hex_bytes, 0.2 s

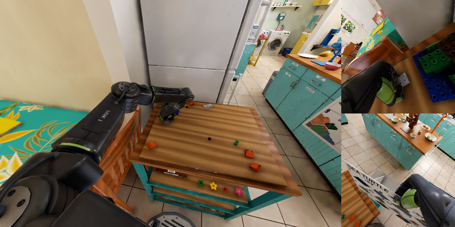R 641 71 132, -35 91 23, 93 32 18, 0, tips 14 40 125, 18 53 126, 4 53 125, -13 51 121, -27 51 109. L -26 505 508, 0 100 1, 100 0 -5, 9, tips 17 -30 107, 18 -64 109, 6 -43 74, -10 -40 66, -22 -39 59. Base. Head 24 41. Camera 1360, 0 66 75, 100 0 0

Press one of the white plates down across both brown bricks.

800800800800800800FEC8008008008008008008008008008008008008008008008087FB80F800800800EE88067E67F780080E7E57FF8087E28018057EA80A7FF7F0800800800800800
